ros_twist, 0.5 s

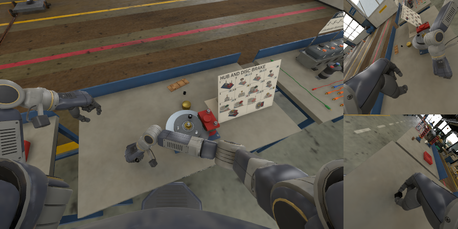R 285 184 30, 0 0 -100, -31 95 0, 5, tips 15 33 124, 16 61 125, 7 44 65, -9 41 57, -21 40 52. L 381 309 311, 0 0 -100, -70 71 0, 16, tips 15 -25 124, 15 -69 125, 6 -43 74, -10 -40 66, -22 -39 59. Base. Head 0 57. Camera 103 3 757, 54 0 -84, 0 -100 0

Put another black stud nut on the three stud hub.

right_twist: {linear: {x: 0.114, y: -0.172, z: 0.126}, angular: {x: 0.01, y: 0.00, z: -0.06}}
right_gripper: {position: 0.000}
right_thumb: {thumb_x: 0.000, thumb_y: 0.000, thumb_z: 0.000}
right_index: {index_x: 0.000, index_y: 0.000, index_z: 0.000}
right_middle: {middle_x: 0.000, middle_y: 0.002, middle_z: -0.001}
right_ring: {ring_x: -0.001, ring_y: 0.005, ring_z: -0.003}
right_little: {little_x: 0.000, little_y: 0.000, little_z: 0.000}
left_twist: {linear: {x: 0.000, y: 0.000, z: 0.000}, angular: {x: 0.00, y: 0.00, z: 0.00}}
left_gripper: {position: 0.016}
left_thumb: {thumb_x: 0.000, thumb_y: 0.000, thumb_z: 0.000}
left_index: {index_x: 0.000, index_y: 0.000, index_z: 0.000}
left_middle: {middle_x: 0.000, middle_y: 0.000, middle_z: 0.000}
left_ring: {ring_x: 0.000, ring_y: 0.000, ring_z: 0.000}
left_little: {little_x: 0.000, little_y: 0.000, little_z: 0.000}
cmd_vel: {linear: {x: 0.000, y: 0.000}, angular: {z: 0.000}}
head: {pan: 0.00, tilt: 0.00}
